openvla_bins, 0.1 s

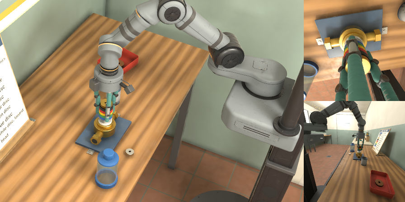R -168 41 1851, -11 74 67, -20 -67 71, 46. Camera 1394, 12 -74 -67

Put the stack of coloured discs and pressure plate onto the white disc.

128 131 130 128 128 128 81
